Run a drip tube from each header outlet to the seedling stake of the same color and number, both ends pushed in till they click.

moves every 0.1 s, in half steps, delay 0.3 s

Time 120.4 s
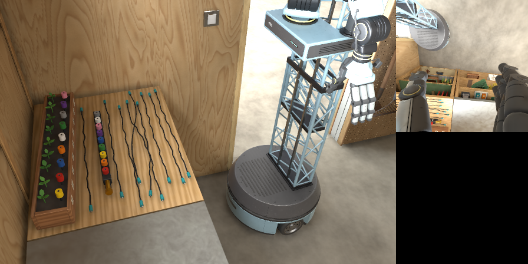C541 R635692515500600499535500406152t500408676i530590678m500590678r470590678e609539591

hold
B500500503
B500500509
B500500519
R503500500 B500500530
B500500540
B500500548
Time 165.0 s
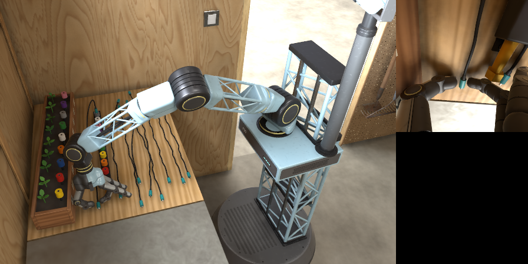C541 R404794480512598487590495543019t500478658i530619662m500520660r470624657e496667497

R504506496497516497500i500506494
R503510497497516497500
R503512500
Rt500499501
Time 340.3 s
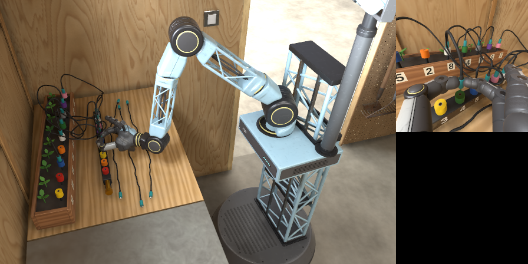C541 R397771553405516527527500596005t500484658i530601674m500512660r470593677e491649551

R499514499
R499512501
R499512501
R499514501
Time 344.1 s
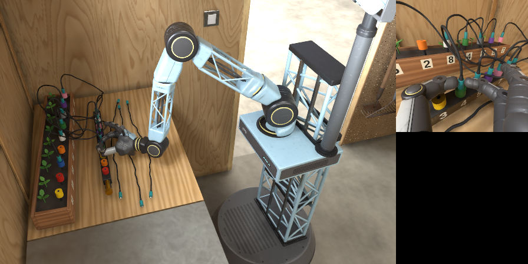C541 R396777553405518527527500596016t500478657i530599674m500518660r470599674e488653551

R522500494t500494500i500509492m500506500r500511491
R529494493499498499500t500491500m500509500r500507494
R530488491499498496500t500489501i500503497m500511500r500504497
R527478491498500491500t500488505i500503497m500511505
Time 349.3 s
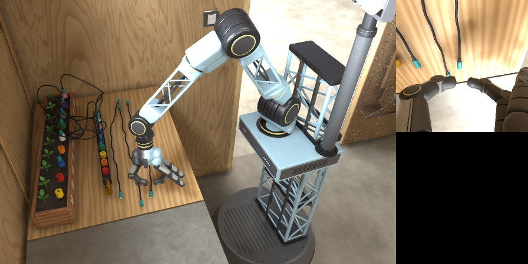C541 R457777493506598481600495505021t500476658i530623659m500521660r470625657e532625511

R493562501507496502500
R493566501507496502500
R496556501504496502500
R499542501501498501500
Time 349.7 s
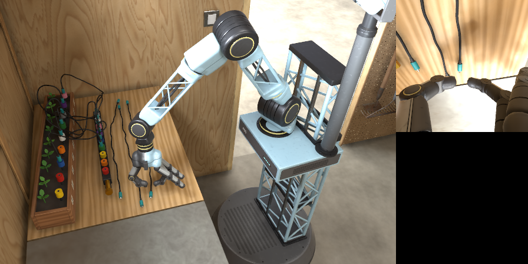C541 R457783493506598483600495506021t500476658i530623659m500521660r470625657e528629508

R501526501
R503516500
R500508500
hold
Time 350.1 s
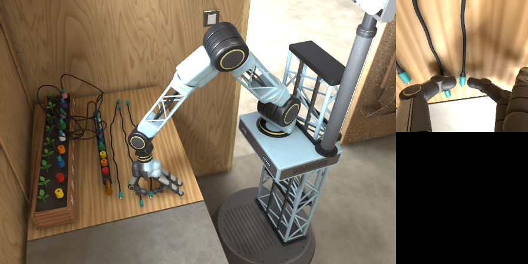C541 R456794493505599485600496508021t500476658i530623659m500521660r470625657e523634505

Rt500503501m500496500
R503506500t500505501m500495500
Rm500495500
Rt500499501m500495500
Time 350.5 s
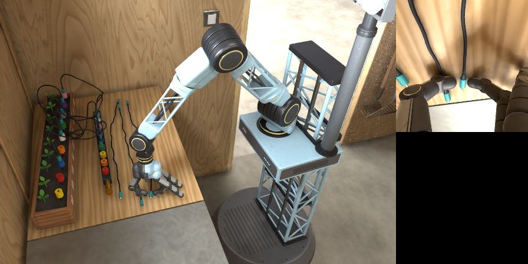C541 R455795493504599485600497508020t500477657i530623659m500520660r470625657e523634505

Rt500498500m500495500
Rm500495500
Rm500495500
Rt500500501m500499500
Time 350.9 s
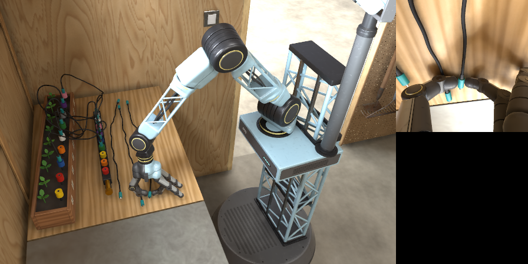C541 R455795493504599485600497508012t500479657i530623659m500515660r470625657e523634505

Rt500510497i500499500m500486492r500496503
Rt500520490i500496503m500473480r500493506
Rt500526484i500493506m500465470r500493506
Rt500525484i500492506m500466471r500492506
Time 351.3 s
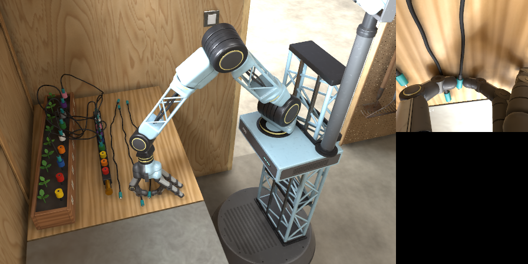C541 R456795493504599485600497508008t500478657i530622659m500510659r470624658e523634505

Rt500525485i500491506m500465471r500492506
Ri500491507r500492505
Ri500492506m500464470r500492505
Rt500525484r500492505
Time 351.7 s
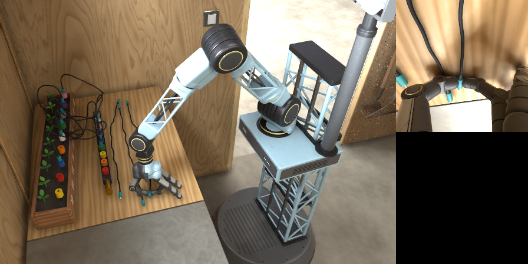C541 R456795493505599486600496508005t500481656i530618663m500509659r470614665e522634504

Ri500491506r500492505
R500502500i500492506m500463469r500492505
R500494500t500525484r500491504
R500480500
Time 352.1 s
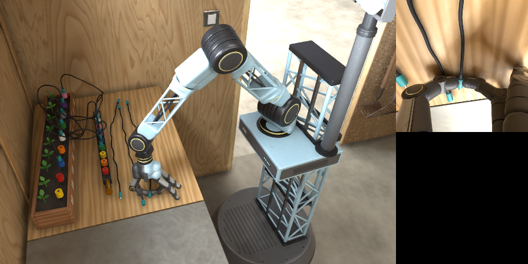C541 R456795493506599486600495508004t500482657i530615665m500510659r470605671e522635504

R501460501r500495502
R510434505496496504500t500524484m500464470r500497501
R524412511491488505500t500521487i500497502m500467475r500494503
R537400517487482506500t500518490i500494503m500471480r500492503
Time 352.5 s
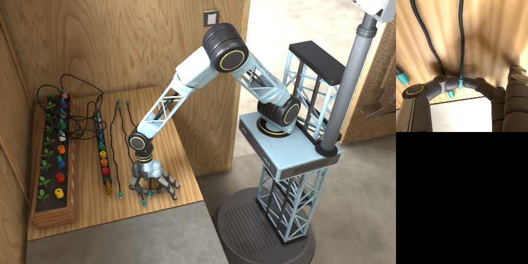C541 R456790493506599485600495508004t500482657i530609670m500510660r470596675e525632505

R547398522486480505500t500515492i500495503m500476485r500493503
R551400521484476506500t500516491i500499500m500474483r500499501
R554402518484474506500t500519488i500498501m500471478r500503499
R554400518483474508500t500521486i500499500m500467475r500505498
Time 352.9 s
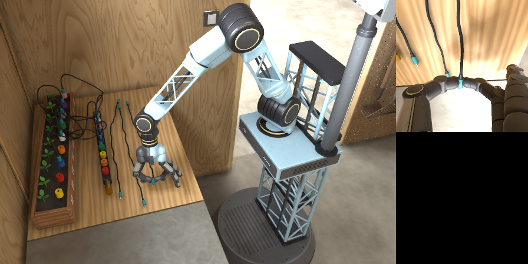C541 R463771496503597478598501519005t500482658i530603673m500510660r470588679e539618519

R552398518481474506500t500523484i500498501m500465471r500504498
R549398515481474506500t500525482i500498501m500462467r500503499
R545396513484474506500i500497501
R542394510484474506500
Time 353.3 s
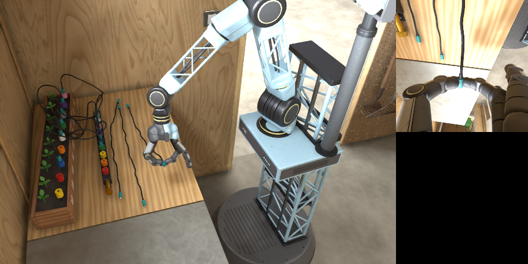C541 R473752499502595468593509534004t500482658i530602674m500510660r470591678e553609532

R539394510483474508500i500498501
R535394511484474509500i500497501
R533392513485474511500
R529394514485472513500
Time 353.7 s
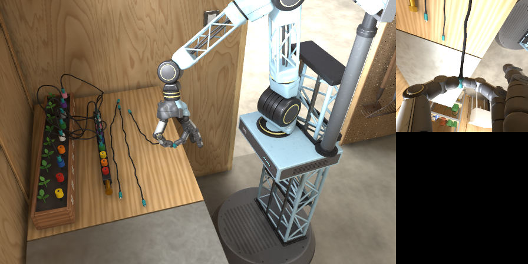C541 R482730502504590458585520549004t500482658i530598675m500510660r470594677e572603549

R525398512485470516500
R511412506486470521500
R493432498488472525500
R472456487490476528500
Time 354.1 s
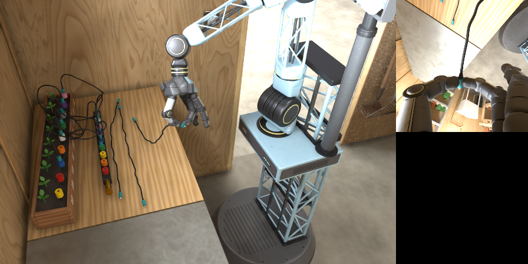C541 R490705505504585448569535563004t500482658i530595676m500510660r470594677e592602564

R450478475494480532500
R431500466497484535500
R414518459501490537500
R406530456505494536500
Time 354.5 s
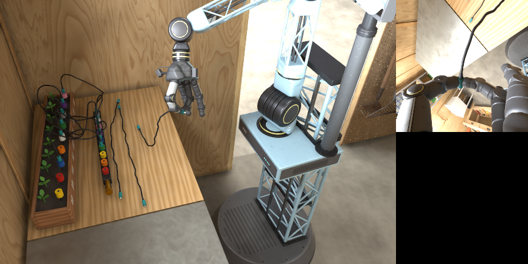C541 R485695502497582443547552571004t500482658i530595676m500510660r470594677e595603567

R404538455507498534500
R404546457508502533500
R404550460511504533500
R405552462514504533500
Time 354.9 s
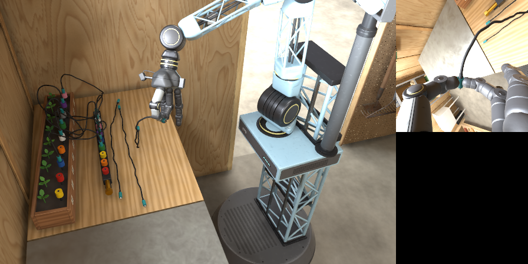C541 R468699495483581444530559575004t500482658i530595676m500510660r470594677e587602561

R408556462514506533500
R411560462516508532500
R411562462517510533500
R415560461518512535500
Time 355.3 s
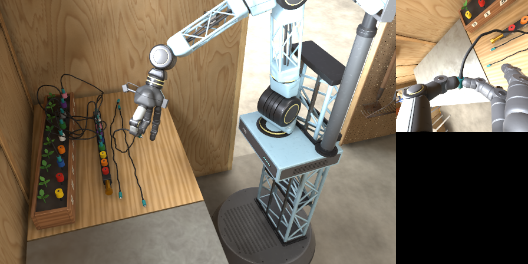C541 R446711485462579452516557581004t500482658i530595676m500510660r470594677e572604547

R421558464520514536500
R427554464520516536500
R432548464518516535500
R439542463518516535500
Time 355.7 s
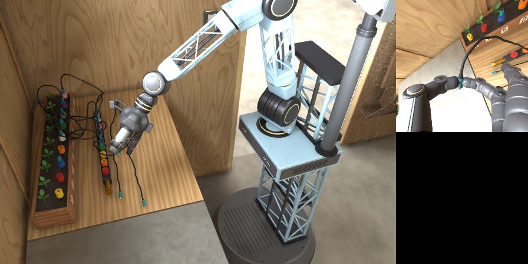C541 R428723478441573465509549587004t500482658i530595676m500510660r470594677e559608534

R444534465518516535500
R445528469518516535500e451542428
R445526472518516535500
R444524480520516533500
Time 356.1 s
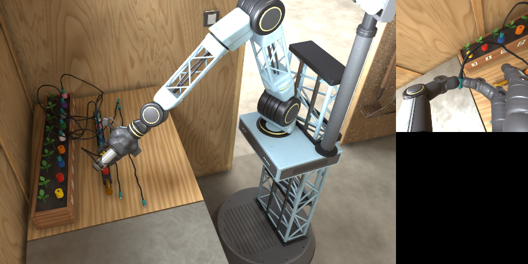C541 R414731471423560481508539592004t500482658i530595676m500510660r470594677e548614520

R441520483520516533500
R441520492521518532500
R438522500524520529500
R437526506526522525500
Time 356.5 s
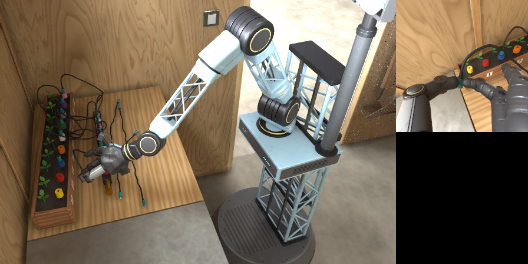C541 R402735466410543497510528596004t500482658i530595676m500510660r470594677e539625505

R437530508527522524500
R439538513526522522500
R440544517525520518500
R450546516521516514500
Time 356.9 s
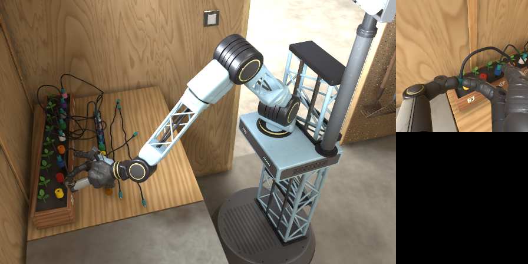C541 R388740467405525517520513597004t500482658i530595676m500510660r470594677e530640487

R464540514514510509500
R478530512507506505500e480546475
R488520508t500524483i500498501m500463469
R494512503t500521486i500495502m500467474r500496501
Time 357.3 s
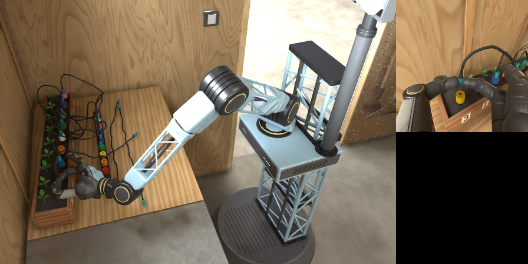C541 R379747470405513530530502595004t500482658i530595676m500510660r470594677e523655478

Rt500518488i500491504m500471479r500493503
Rt500515491i500492503m500476484r500493503
Rt500513493i500497501m500479487r500498501
Ri500503499r500503499
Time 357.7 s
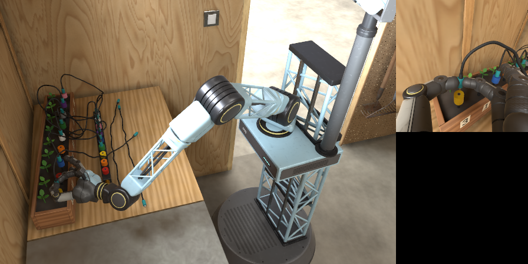C541 R376751472406511531532500595004t500482658i530591678m500510660r470590678e519661475

Ri500505498r500505498
Ri500505498r500505498
hold
R497508500501500499500
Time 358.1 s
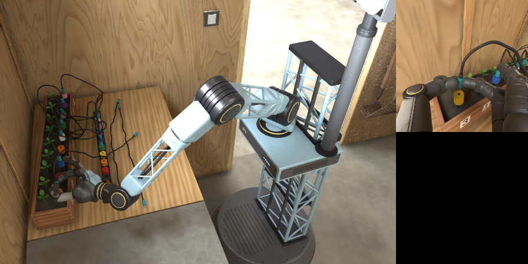C541 R376751472406511531532500595005t500482658i530590678m500510661r470590678e519661475

R494520500503500497500
R494524500503500497500i500502499r500502499
R497520500
R500514500
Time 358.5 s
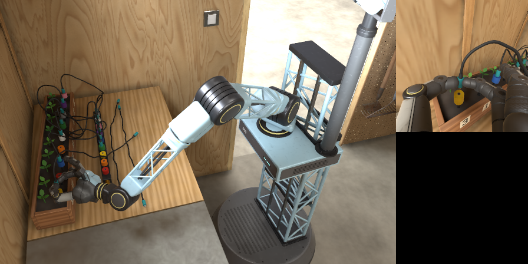C541 R376752472406511531532500595005t500482658i530593677m500510661r470593677e519662475

R500512500
R500512500
R499512501
R499512501t500515491m500478485
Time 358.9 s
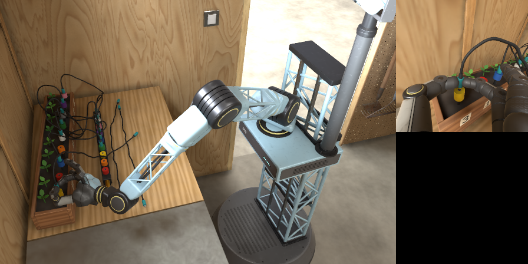C541 R375757471406512532532498595005t500482658i530594676m500510661r470594676e517665474

R499512501t500517490m500474482
R499512501501500499500t500519488m500471478
Rt500522486m500468475
Rt500524483m500464470
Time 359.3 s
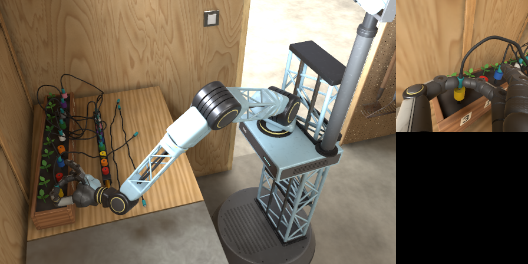C541 R375757471406512531532499595005t500482658i530594676m500510661r470594676e517666474

Rt500526482m500462467
hold
R499514501
R499520501
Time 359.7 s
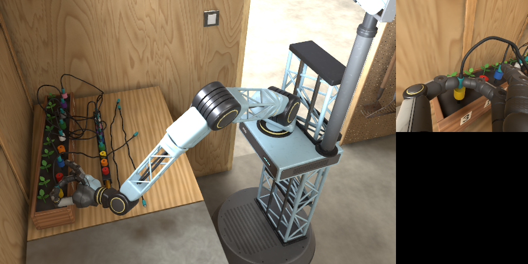C541 R375758471406512532532498595004t500482658i530594676m500510660r470594676e517666474

R499530501
R499536501
R499530501
hold
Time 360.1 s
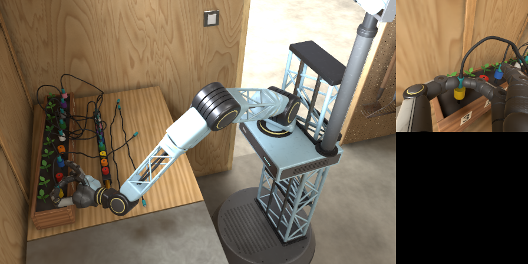C541 R375759471406512532532498595004t500483658i530594676m500510660r470594676e516667473

R500518503
R500506503
R500498503
R500494503
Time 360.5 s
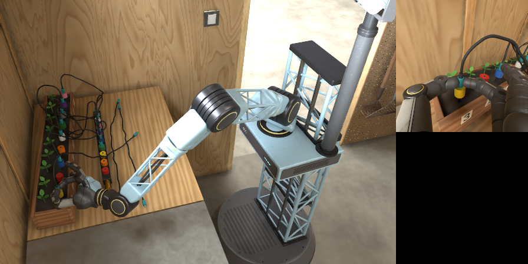C541 R375759471406512532532499595004t500483658i530594676m500510660r470594676e516667473

hold
hold
hold
Rt500515491m500476484
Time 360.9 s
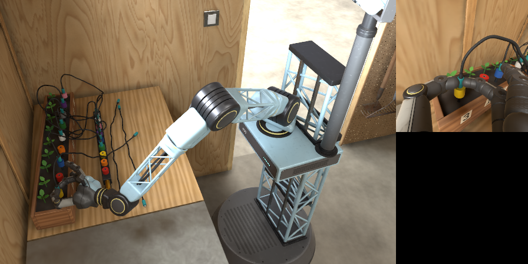C541 R375759471406512532532498595004t500483658i530594676m500510661r470594676e517666474

Rt500501499m500497499
Rt500499500m500499500
R497496503m500501500
Rt500500499
Rt500500499
Rt500496499m500503499
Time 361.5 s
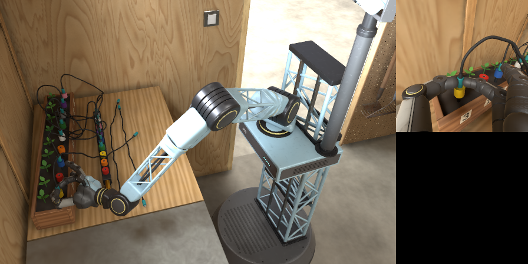C541 R375759471406512532532498595009t500480658i530594676m500512661r470594676e517666473

Rt500492500i500514493m500511499r500515492
Rt500492500i500520489m500512499r500520489
Rt500495500i500522486m500507499r500522486
Rt500501500i500516489m500501500r500515489
Rt500503500i500511491r500510492
R504500499t500499500i500506495m500503500r500506495
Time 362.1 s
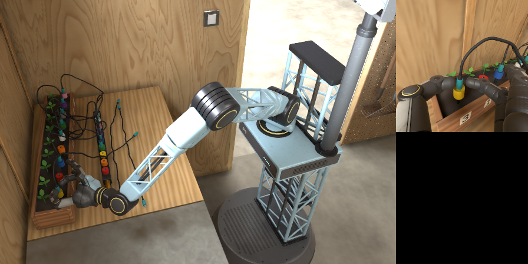C541 R375758472406512532532498595025t500473658i530609669m500522660r470610668e516666474

R514500495t500494500i500502498m500507500r500504497
R524496491t500491500m500510500
R529490490499500499500t500489503i500505496m500511502r500501499
R529482493497502494500t500488509m500511507
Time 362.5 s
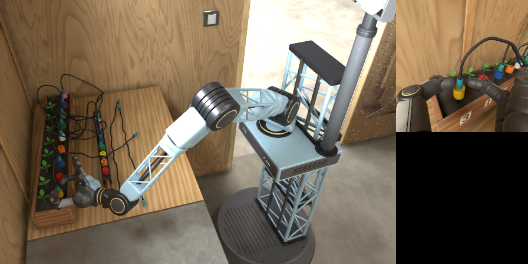C541 R376758471406512532532498595027t500474657i530621661m500523660r470623658e517666473

R524474494496502490500t500488513i500503497m500511512
R522468494495500486500t500490514m500511514
R517466492495500483500
R516464494494500481500t500498504e521450529
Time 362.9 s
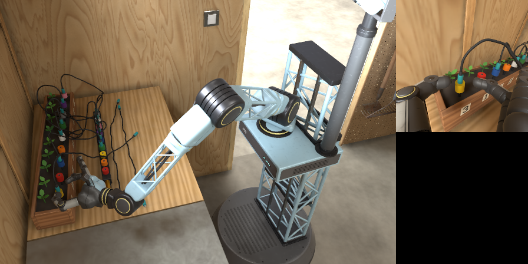C541 R381756469406515532532498595053t500461663i530624657m500537665r470624657e521659475

R516464494494500481500
R519464494494500484500
R517464495494500484500
R516466496495502483500t500500499
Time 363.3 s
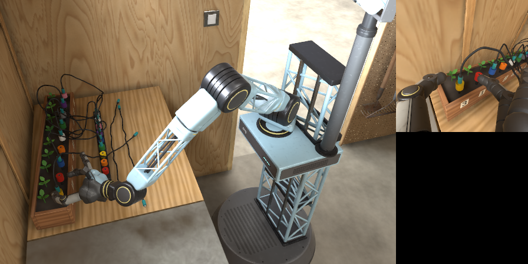C541 R385749468409527531532498595071t500452675i530625657m500546677r470625657e526649481

R514464495494502481500
R518462499495498483500
R522458512499494484500
R521464532505490490500
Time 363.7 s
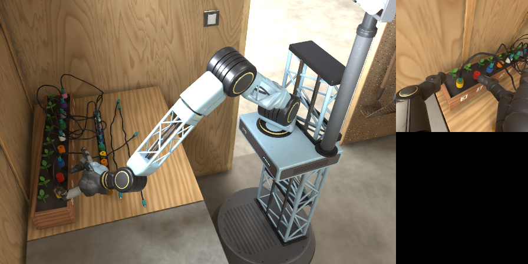C541 R389742467413538530532498595070t500453674i530625656m500546677r470625657e528640489

R513478556510482499500e530462532
R506494575514474503500e531468525
R503500581513472499500e521468535
R499502582512472495500
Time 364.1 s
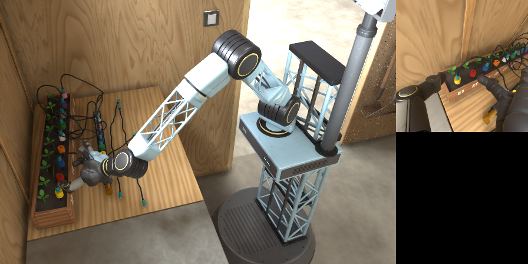C541 R393734471415546526527494596070t500452674i530625656m500546677r470625657e533631497

R492504583510474491500t500503495m500496495
R490504587509474486500t500507490m500493490
R490500587509474483500t500509486m500491486
R492502586509476481500t500510488m500491488
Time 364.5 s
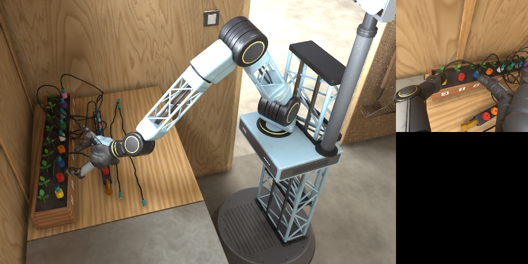C541 R393734487411545513506485599070t500453674i530625656m500546677r470625657e535625507

R493506582511478479500t500508492m500491493
R497510576511478476500m500490498
R501512581510478475500t500503499m500490499
R505514585511478474500t500503501m500495500
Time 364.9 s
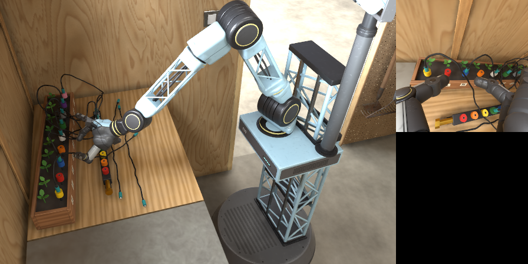C541 R391736505416555501487478597046t500464660i530625656m500533661r470625657e533620523

R512516587514478474500t500505502m500495500
R522518586515478472500t500506501
R533516589517478471500e499494555
R541516595517478471500t500504500e503494551
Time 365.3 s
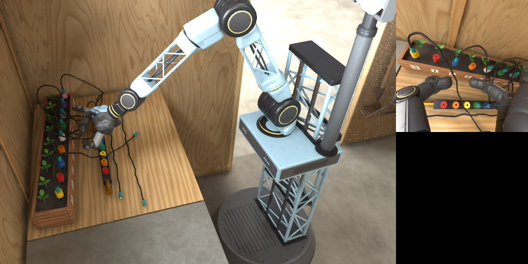C541 R392738520426567495470474592032t500468656i530625656m500524660r470625657e531618534

R552514596517478471500t500503500
R560514589518478470500t500501499i500499501m500496498r500499501
R567512588518480470500t500506497i500494505m500487494r500494505
R568510587520480471500t500499500i500500501m500499500r500501500
